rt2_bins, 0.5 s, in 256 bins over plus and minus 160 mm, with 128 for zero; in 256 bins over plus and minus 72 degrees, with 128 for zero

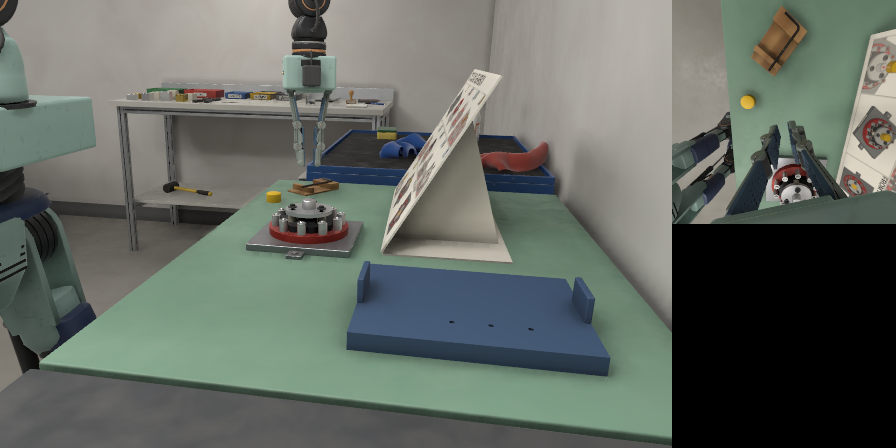R 408 375 952, 2 -6 -100, 95 31 0, 16. Base. Camera 623 -681 1137, -14 95 -29, 99 15 2

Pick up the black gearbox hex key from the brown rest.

0 125 200 125 132 129 60 225 128 128 128
